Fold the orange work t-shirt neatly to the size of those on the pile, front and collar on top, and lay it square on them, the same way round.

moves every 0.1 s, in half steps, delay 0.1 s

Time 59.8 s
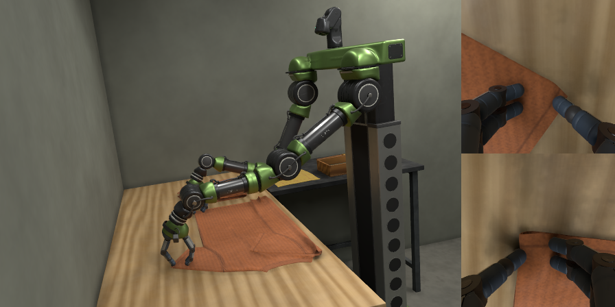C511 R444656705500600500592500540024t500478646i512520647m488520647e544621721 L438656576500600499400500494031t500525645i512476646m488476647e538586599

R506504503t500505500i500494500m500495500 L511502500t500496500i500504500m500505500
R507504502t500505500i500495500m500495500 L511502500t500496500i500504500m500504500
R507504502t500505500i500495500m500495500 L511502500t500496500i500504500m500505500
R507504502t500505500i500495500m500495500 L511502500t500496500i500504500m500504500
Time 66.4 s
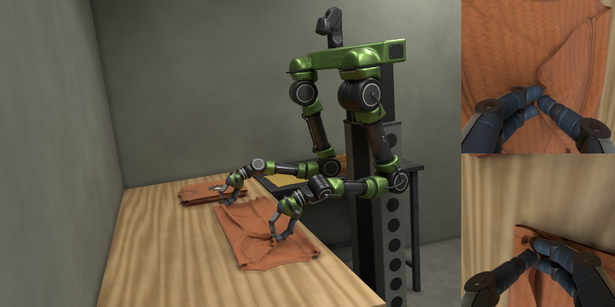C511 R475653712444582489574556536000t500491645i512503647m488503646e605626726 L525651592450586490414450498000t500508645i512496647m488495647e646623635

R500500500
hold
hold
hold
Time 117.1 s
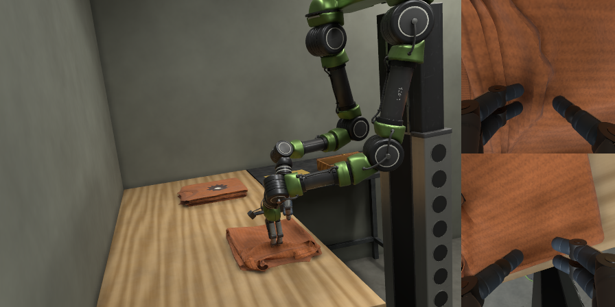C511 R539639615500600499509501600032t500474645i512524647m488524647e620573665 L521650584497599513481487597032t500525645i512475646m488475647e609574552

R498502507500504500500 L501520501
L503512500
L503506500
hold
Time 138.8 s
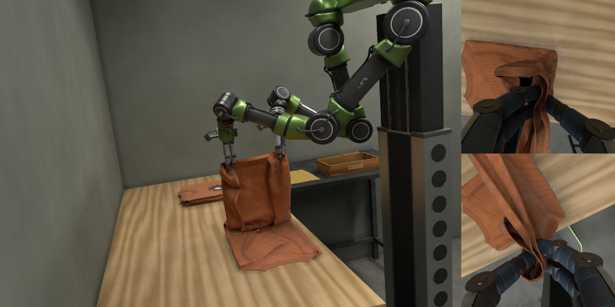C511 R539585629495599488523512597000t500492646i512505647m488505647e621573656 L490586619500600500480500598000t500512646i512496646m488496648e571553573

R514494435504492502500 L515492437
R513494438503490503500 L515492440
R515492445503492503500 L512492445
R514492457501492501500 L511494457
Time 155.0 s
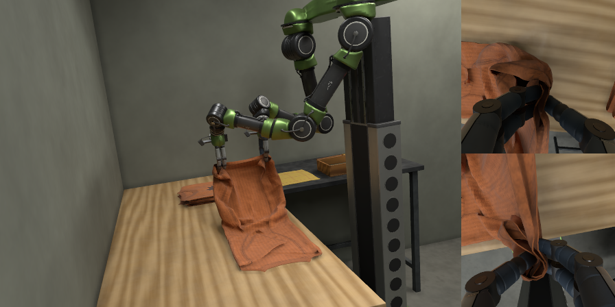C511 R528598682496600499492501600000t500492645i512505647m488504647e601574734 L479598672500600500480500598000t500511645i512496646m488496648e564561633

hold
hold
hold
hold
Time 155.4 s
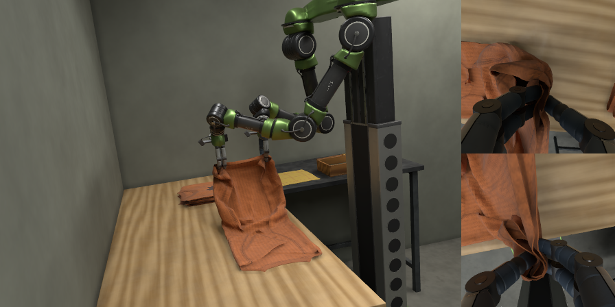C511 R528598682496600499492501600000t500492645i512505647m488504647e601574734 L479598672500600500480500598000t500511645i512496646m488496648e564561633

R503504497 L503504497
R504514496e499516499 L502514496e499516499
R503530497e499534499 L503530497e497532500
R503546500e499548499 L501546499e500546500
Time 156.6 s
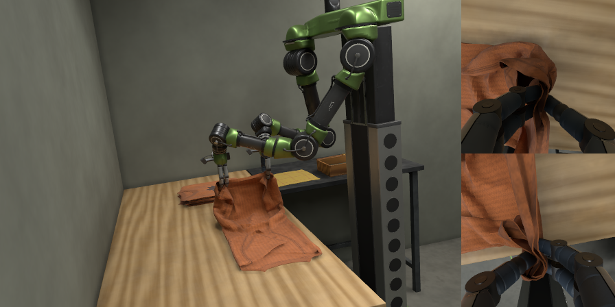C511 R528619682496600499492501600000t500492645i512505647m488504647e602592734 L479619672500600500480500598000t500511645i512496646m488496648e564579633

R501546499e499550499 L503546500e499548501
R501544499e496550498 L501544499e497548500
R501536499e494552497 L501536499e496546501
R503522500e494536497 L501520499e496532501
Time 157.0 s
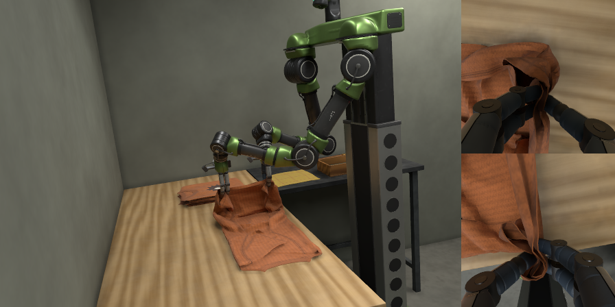C511 R528627682496600499492501600000t500492645i512505647m488504647e602601734 L479628672500600500480500598000t500511645i512496646m488496648e564588633

hold
hold
hold
hold
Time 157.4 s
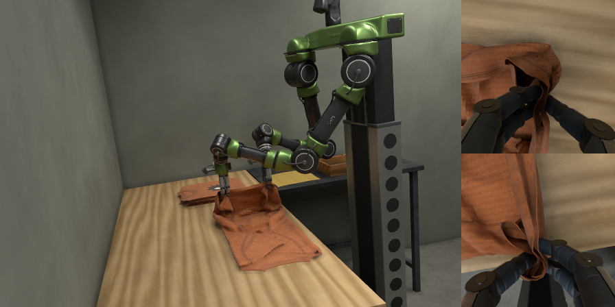C511 R528629682496600499492501600000t500492645i512505647m488504647e601605734 L479629672500600500480500598000t500511645i512496646m488496648e564592633

hold
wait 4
R501500501 L501500501
R500502506 L500502506
R500506511 L498506513
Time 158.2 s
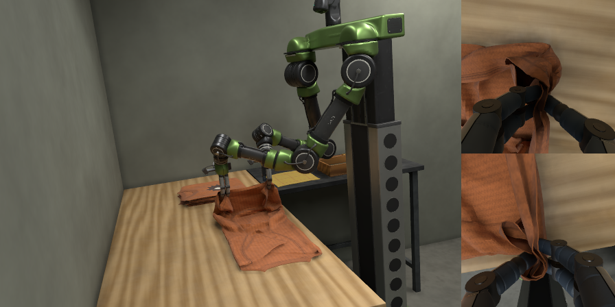C511 R528629682496600499492501600000t500492645i512505647m488504647e601605734 L479629672500600500480500598000t500511645i512496646m488496648e564592633

R498508518500498503500 L498508518
R496512528 L496512528
R495516535500498503500 L495514535
R493522542500498503500 L493520542
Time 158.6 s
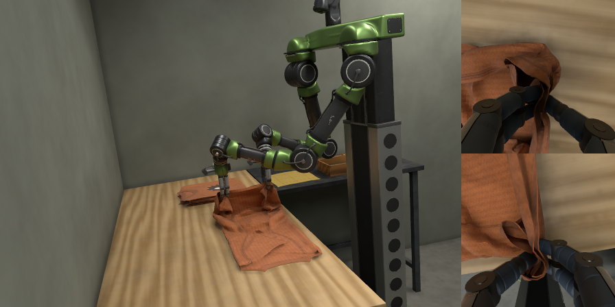C511 R527630686495600499491501600000t500492645i512505647m488504647e603605733 L478631675500600500480500598000t500511645i512496646m488496648e563591634

R493526548500496503500 L491524546
R493528551500496503500 L490526551
R491530552500496503500 L490528551
R491530552500496503500 L490528551
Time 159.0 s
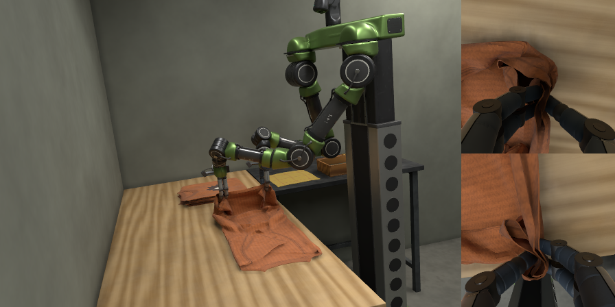C511 R525635694494600498489501599000t500492645i512505647m488504647e607604731 L476635684501600500480500598000t500511645i512496646m488496648e561588638

R490532551 L490530551
R491532549500496500500 L488530549
R491534549 L490532548
R491534549501496499500 L490534548501500501500
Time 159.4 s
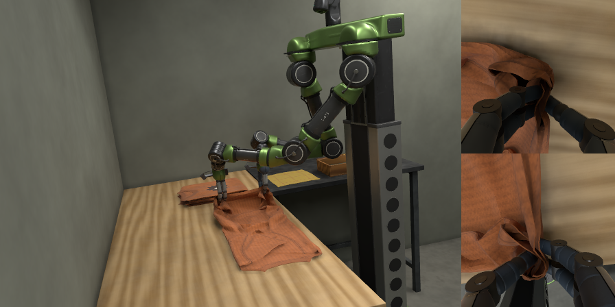C511 R523641703493600498487501599000t500492645i512505647m488504647e609604726 L474641693501600500480501598000t500511645i512496646m488496648e557584643

R493536548503496500500 L490536548
R493534548501494499500 L491532546503500503500
R493532545501494499500 L491530544504500502500
R493524539503494497500 L494524538504500502500
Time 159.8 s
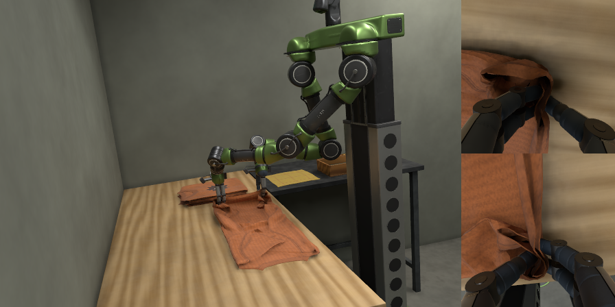C511 R521647712494600498485501599000t500492645i512505647m488504647e607604722 L472648702500600500480500598000t500511645i512496646m488496648e552578648

R495518532503496497500 L495518532506500503500
R496512525503496497500 L496512525506500503500
R499510520501496499500 L498508518
R501506513501496499500 L500504511504500502500
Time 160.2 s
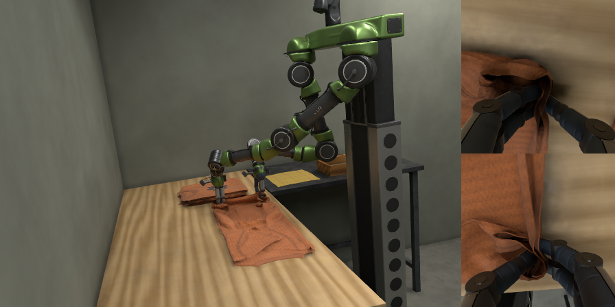C511 R520651719496600499481500598000t500492645i512505647m488504647e603605720 L470652708499600503480497598000t500511645i512496646m488496648e549572652

R501504507 L501502507
R501500504 L501500504503500500500
L501498501
hold
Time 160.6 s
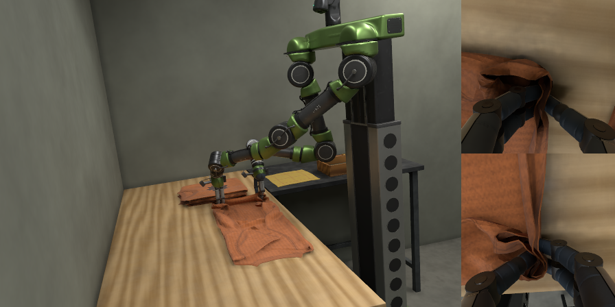C511 R519653721496600499480500598000t500492645i512505647m488504647e602605720 L470653710499600505480495598000t500511645i512496646m488496648e547570654

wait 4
Rt500534477i500473484m500473484 Lt500466478i500525485m500529482
Rt500523486i500484490m500483490 Lt500476486i500515491m500518489
Rt500500496i500504497m500504497 Lt500497496i500495498m500496496
Rt500484500i500519500m500519500 Lt500513500i500481500m500481499
Rt500480501i500521500m500521500 Lt500517501i500479501m500479500
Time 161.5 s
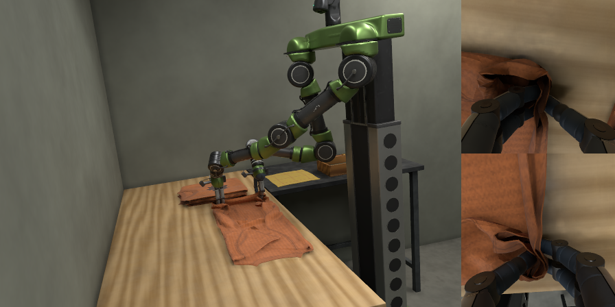C511 R519652721496600499480500598000t500492644i512506646m488506646e602605720 L470653710499600505480495598000t500511644i512494645m488494647e547569654

Rt500481502i500518501m500518501 Lt500517502i500482502m500481501
Rt500492500i500507500m500508500 Lt500507501i500492501m500492500
Rt500499500m500502500 Lt500501500i500498500m500498500
Rt500501500 Lm500501500
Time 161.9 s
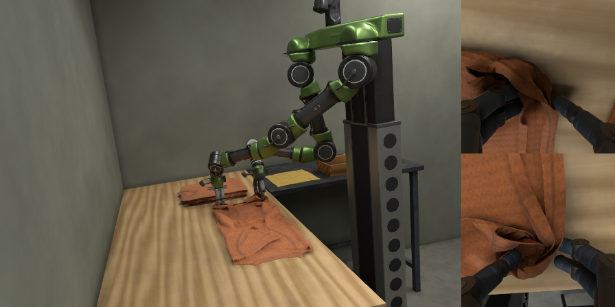C511 R520652721496600499480500598037t500472645i512526646m488526646e602605720 L470653710499600505480495598037t500528645i512474647m488473647e547569654

Rt500505499i500497499m500496499 L503498500
R501498501t500509498i500493499m500492499 L503496500
Rt500510497i500492498m500491498 L501494501
R501496501t500506498i500494499m500494499
R501496501t500502500i500497500m500498500 L503494500
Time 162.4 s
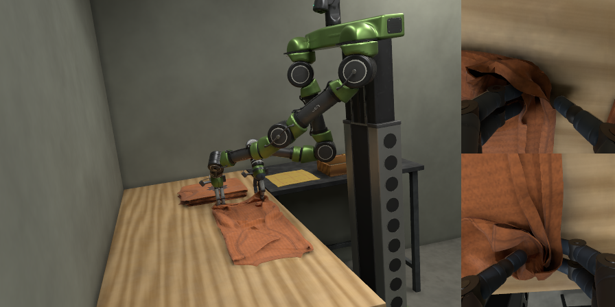C511 R519652721496600499480500598023t500480643i512521645m488520645e602605720 L470653711499600505480495598035t500527645i512474646m488474646e546569654

R501494501t500499502i500500501 L504494502
R501494501499502501500t500498502m500501501 L504492502
R501490501499504501500 L501488501
R501488501500506503500 L501486501
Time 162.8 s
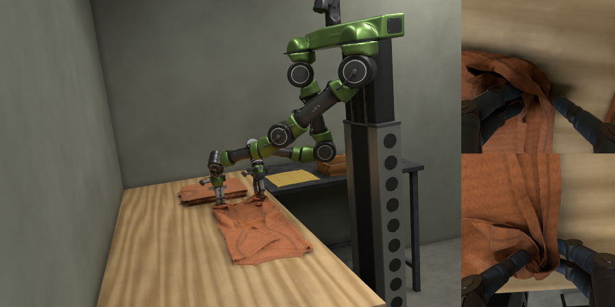C511 R519652722496600499480500598020t500481644i512519645m488518645e602605720 L470652711499600505480495598035t500527645i512474646m488474646e547569654

R503486500500506503500i500500501 L503484500
R503484500500506503500 L504484499
R503480497499508501500t500499500 L503480497
R502476496499510501500 L504476496497498500500
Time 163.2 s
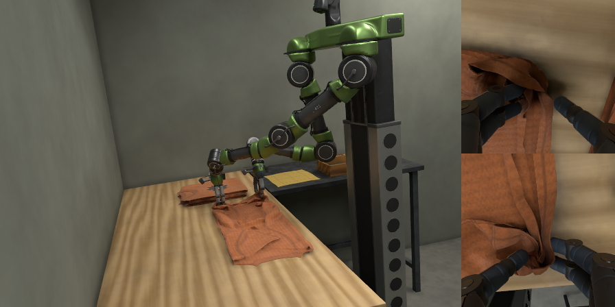C511 R519650722495600499484500599021t500481645i512519646m488519646e603605719 L469650711499600505480495598035t500527645i512474646m488474646e547570654

R503474494499512501500t500493501i500506500m500507501 L504472496
R503470494498514504500 L506468495497498500500
R502466493498516504500 L504464493497498500500
R502462490498516504500 L506462492496496498500
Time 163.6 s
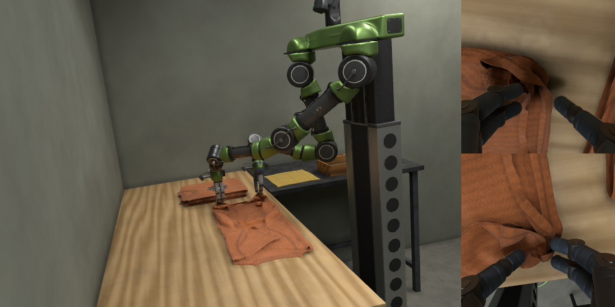C511 R519645721493600498491501600030t500475645i512523647m488523647e604605719 L470645711499600504479496598035t500527645i512474646m488474646e549573653

R502460490499516501500 L506460492496496498500
R503464492499514501500 L504462493496496498500
R502472493499512501500 L504470493496498498500
R502484496
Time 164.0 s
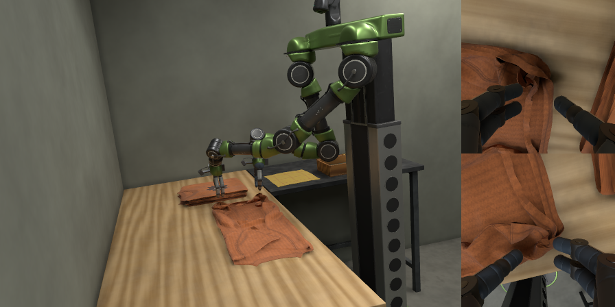C511 R519639720492600498501502600034t500474646i512525647m488525647e605604719 L470638710500600501477499597035t500527645i512474646m488474646e551575652

R502492496500504500500
hold
R501498499
hold
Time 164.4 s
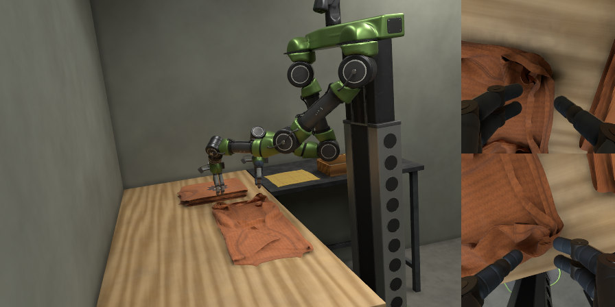C511 R519637719492600498504502600034t500474646i512525647m488525647e606604719 L470637709501600500477500597035t500527645i512474646m488474646e551575652

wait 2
Rt500492500i500508500m500508500 L504496496t500509500i500491500m500491500
R501498499500502500500t500483500i500517500m500517500 L506496492t500517500i500483500m500483500
R501496499500504500500t500477500i500523500m500523500 L508496485500496500500t500524500i500476500m500476500
R501494499500506500500t500474500i500526500m500526500 L511494479500494500500t500526500i500474500m500473500
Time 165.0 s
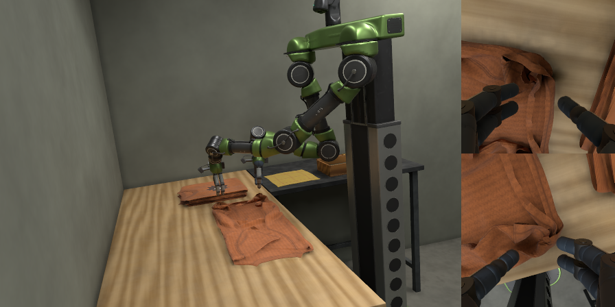C511 R519637719492600498504502600049t500466646i512532647m488532647e606604719 L471636709500600500477500597051t500535645i512467647m488467647e551575652

R503492497500508500500t500473500i500527500m500527500 L512492472500492500500t500526500i500473500m500473500
R503492497500510500500t500475500i500522500m500523500 L515492464500492500500t500521500i500479500m500479500
R500492497500512500500t500484499i500515499m500516499 L520492454500490500500t500514500i500485499m500485499
R497492497499514499500t500492499i500509499m500509499 L522490447500488500500t500508499i500492499m500492499
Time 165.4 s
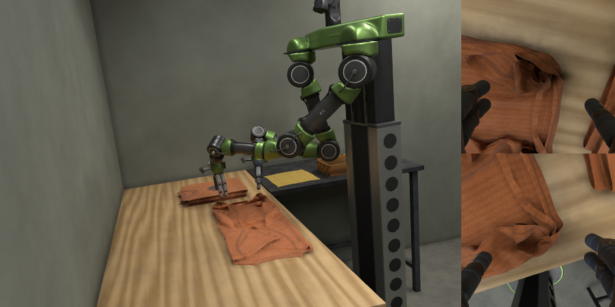C511 R519636719492600498509502600115t500433647i512565647m488565648e606604719 L472635704501600500472500596115t500567646i512434647m488434647e555580649

R496490496499518499500 L526490440500484500500
R493490493499522499500 L529490432500480500500t500502500
R492490491499524499500 L534490425500478500500
R490492490499526499500 L535490421499478501500
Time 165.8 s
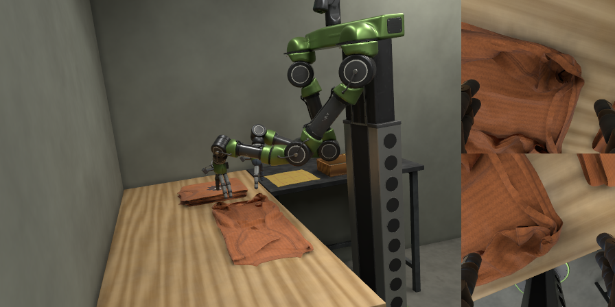C511 R518634719493600498520503598126t500425645i512574646m488574647e606604719 L476634694500600500464500593126t500575645i512426646m488426646e561588643

R489492491499526499500 L537494419499476501500
R488494490499528499500 L538496418500476500500
R486494488499528499500 L537496416499474499500
R485496487499530499500 L538496415499474499500
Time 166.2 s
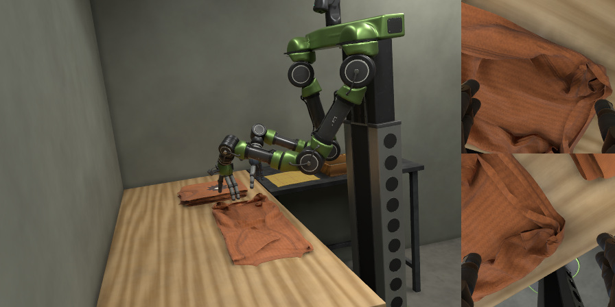C511 R516633717494600499535504593126t500424645i512574646m488574647e606604720 L482633680500600500450500587126t500575646i512426646m488426646e571595635

R484498485499530499500 L538498415499472499500
R482500484499532499500 L541500415500472500500
R478500482500532497500 L541502412500470500500
R475502479500534497500 L543504411500470500500
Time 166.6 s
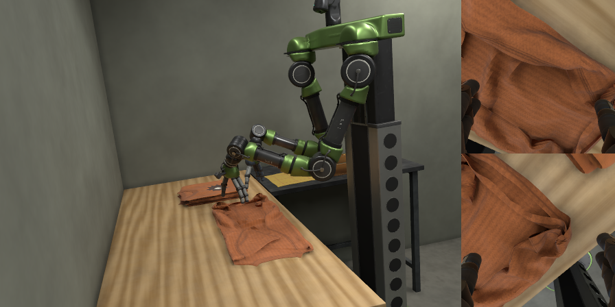C511 R512633715495600499552504585126t500424645i512574646m488574647e606604722 L489633665500600500436500577126t500575646i512426646m488426646e580601629

R473502476500536497500 L544506410499468499500
R470504473499536499500 L544508410497466500500
R468506472499536499500 L544508410497466500500
R466506472500536497500 L544510412500466500500
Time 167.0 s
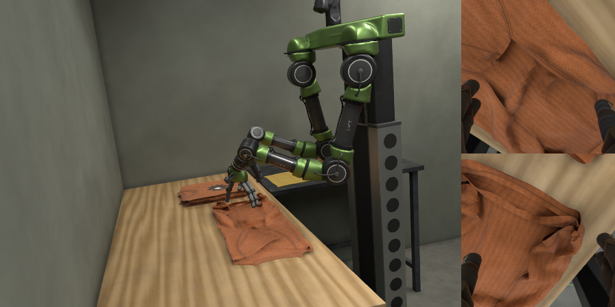C511 R507634711497600499570502572126t500424645i512574646m488574647e603605725 L497634649500600500422500563126t500575646i512426646m488426646e591605623

R466506472500534497500 L542510419500468500500
R468506472500532497500 L539510425500470500500
R473506476500528500500 L533508436497474500500
R477506481500524500500 L530508444497478500500
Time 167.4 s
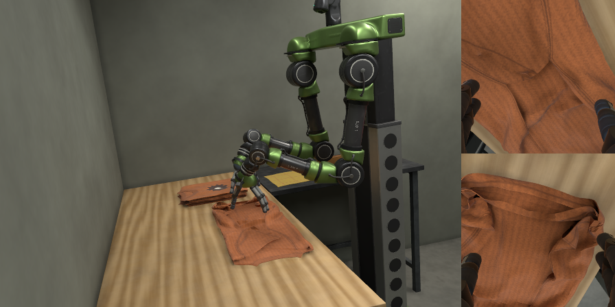C511 R501635706499600500584501555126t500424645i512574646m488574647e597606727 L504636634500600501411500546126t500575646i512426646m488426646e601607620

R482506484500520500500 L524506456499482499500
R485504487500516500500 L520506465500486500500
R490502490500512500500 L515504475500490500500
R495500494 L510502485500494500500
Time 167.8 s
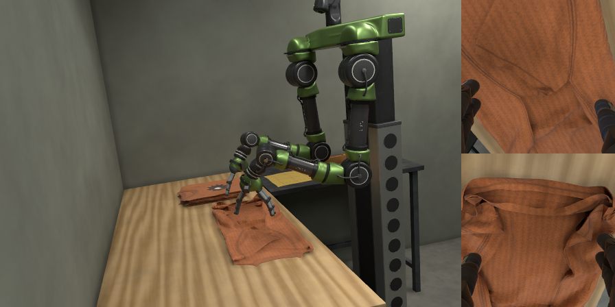C511 R497636703499600500590501543126t500424645i512574646m488574647e593607727 L508637625500600500406500535126t500575646i512426646m488426646e607607619

L506500492
R500500500
hold
hold
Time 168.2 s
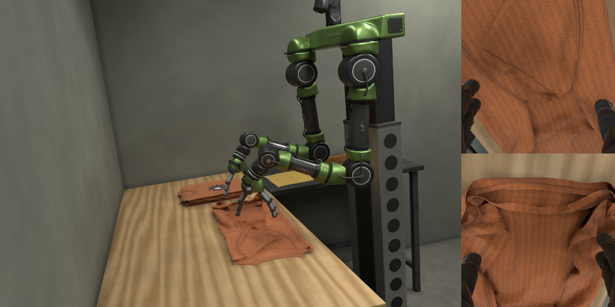C511 R496636702500600500591500541126t500424645i512574646m488574647e592607727 L509637623500600500405500532126t500575646i512426646m488426646e608607619

hold
hold
hold
R501498501
L501500501
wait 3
Rt500492496i500509496m500508496
hold
hold
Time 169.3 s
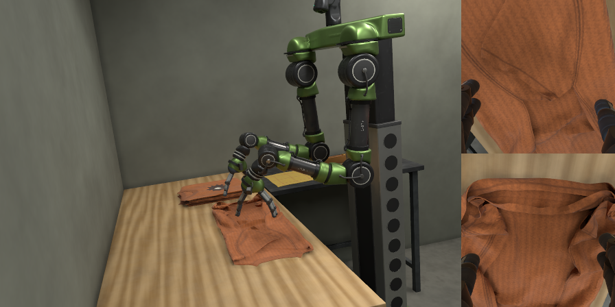C511 R496636702500600500591501541126t500421644i512578645m488578645e592607727 L509638623500600500405500532126t500575646i512426646m488426646e608607619

hold
Ri500501500
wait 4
R503500494
R505500487500498500500 L501500499
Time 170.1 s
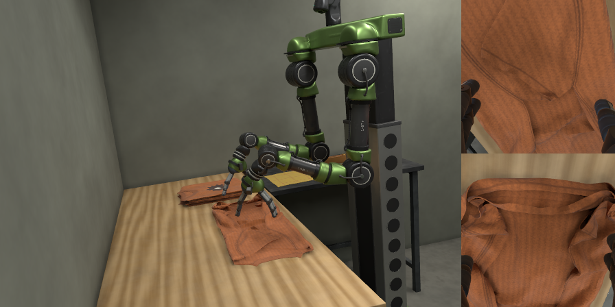C511 R496636702500600500591501541126t500417642i512583643m488582643e592607727 L509638623500600500405500532126t500575646i512426646m488426646e608607619

R507500475500492500500 L503504497
R508500462500488500500 L502508496
R512504448500484500500 L502512493
R512508440500480500500 L502516493
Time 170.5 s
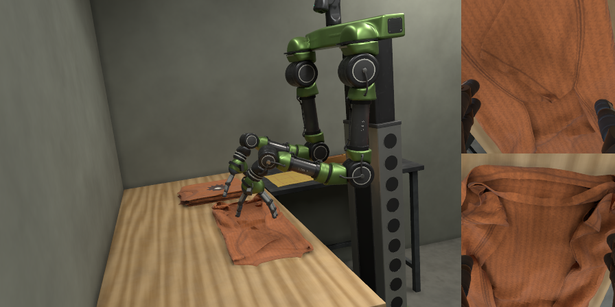C511 R497637697500600500589500545126t500417642i512583643m488582643e592607727 L509639622501600500405500532126t500575646i512426646m488426646e608607619

R512514431500478500500 L502522493
R512520428500478500500 L502528493
R512526434500478500500 L500530494
R513530441499480501500 L500532494
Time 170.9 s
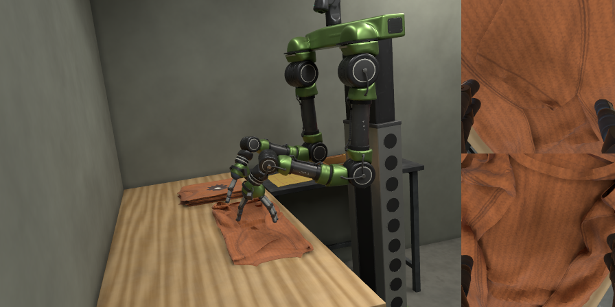C511 R499640685500600501583500556126t500417642i512583643m488582643e589607728 L509643621501600500405500532126t500575646i512426646m488426646e609607619

R512534451497482500500 L503536497
R511538459497484500500 L501538499
R508544468499488499500 L503538500
R507548475500490500500 L501536501
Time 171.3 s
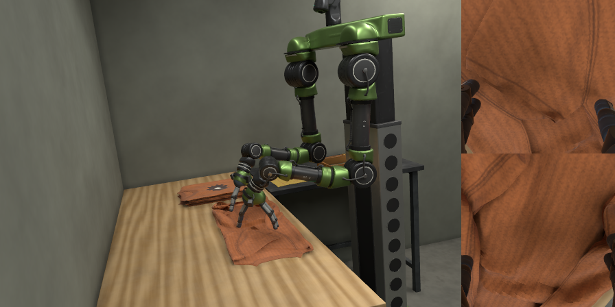C511 R500646676500600500576500565126t500417642i512583643m488582643e588607728 L509649620501600500405500532126t500575646i512426646m488426646e611608619

R505548482500492500500 L503532500
R505542487 L503528500
R503530494 L503520500
R503518497499498501500 L501512501
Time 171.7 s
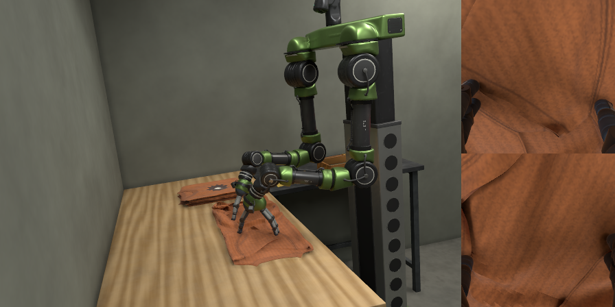C511 R501655673500600500573500569126t500417642i512583643m488582643e588607728 L509655620501600500405500532126t500575646i512426646m488426646e611608619

R501508499
hold
hold
Li500501501
hold
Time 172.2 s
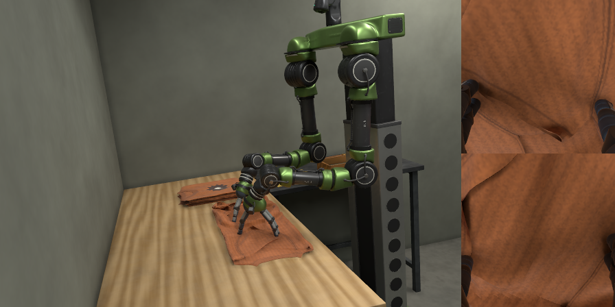C511 R501656672500600500572501569126t500417642i512583643m488582643e588607728 L509656620501600500405500532126t500575646i512425646m488426646e611608619

hold
R500500503
R500500506500502500500
R500500508500504500500
R500498514500506500500 Lt500499499
R496498520500508500500
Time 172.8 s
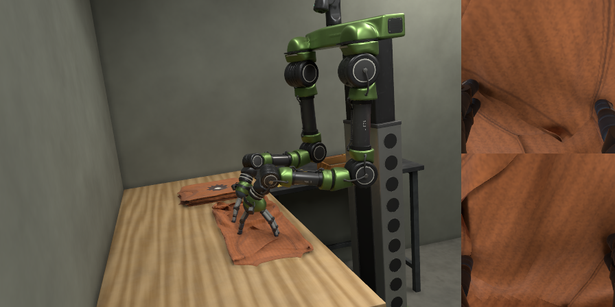C511 R501656673500600499573501568126t500417642i512583643m488582643e588607729 L509656620501600500405501532126t500575646i512425646m488426646e611608619

R498500524500508500500
R496500525500508500500 Li500502501
R498500527500510500500
R495498527501510501500 Lt500500501
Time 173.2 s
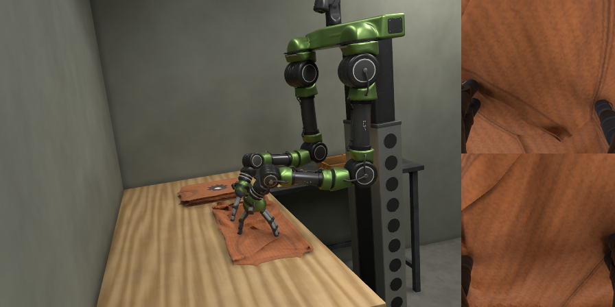C511 R500657677500600499576501565126t500417642i512583643m488582643e590607729 L509656620501600500405501532126t500575644i512425646m488426646e611608619

R496498528501510501500
R495498530500510500500
R495500530500508500500 Lt500499501i500502501
R495500530500508500500
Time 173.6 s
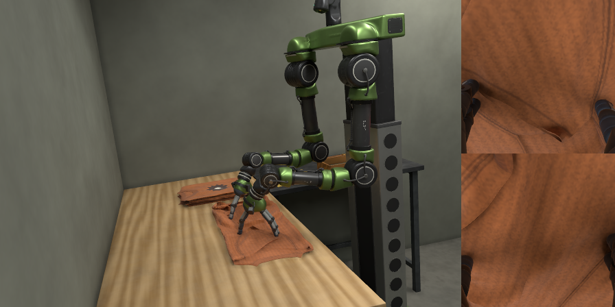C511 R499656682500600500580501560126t500417642i512583643m488582643e591607729 L509656620501600500405501532126t500575645i512426647m488426646e611608619

R496500528500508500500 L503504500
R496498531500510500500
R496498531500510500500
R495498532501510501500
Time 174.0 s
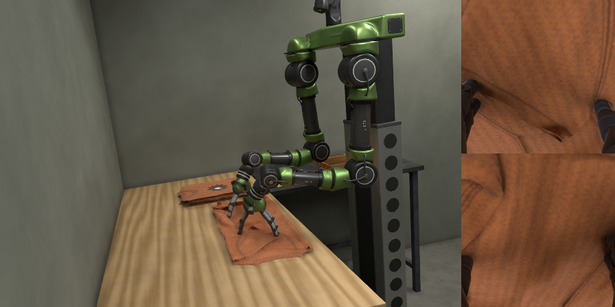C511 R498657687500600499583501555126t500417642i512583643m488582643e593607729 L509656620501600500405501532126t500575646i512426647m488426646e611608619

R495500532501510501500 Li500503501
R495500532500510500500
R495500532500508500500
R493498534500508500500
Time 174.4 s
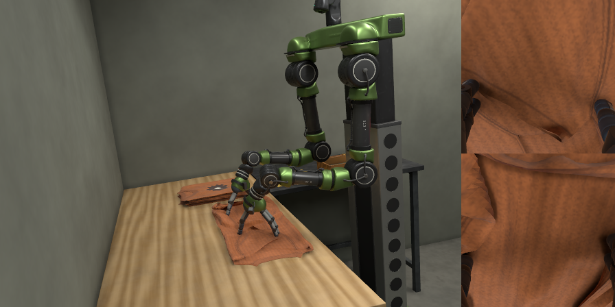C511 R497657693500600499587501550126t500417642i512583643m488582643e594607729 L509656620501600500405501532126t500575646i512426647m488426646e611608619

R495498535501508499500
R495498535501510499500
R495500535501510501500
R495500532501510501500
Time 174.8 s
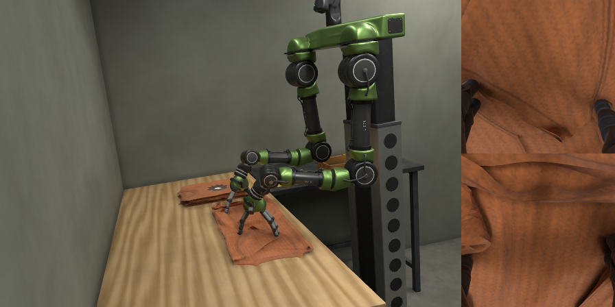C511 R495656699500600499589500545126t500417642i512583643m488582643e595607728 L509656620501600500405501532126t500575646i512426647m488426646e611608619

R496500528
R498498521500506500500 Lt500499500
R498498515
Li500503501
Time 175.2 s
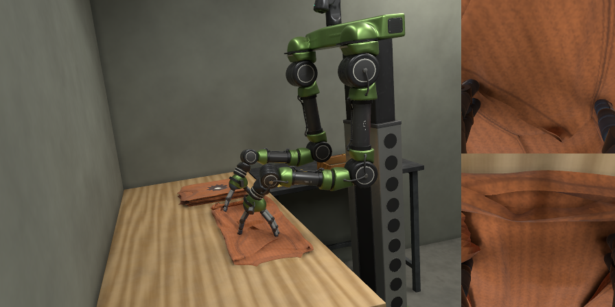C511 R494657704500600500591500541126t500417642i512583643m488582643e595607727 L509656620501600500405501532126t500575646i512426647m488426646e611608619

hold
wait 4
R501500501 Li500504501
R500500506
R500498511500502500500
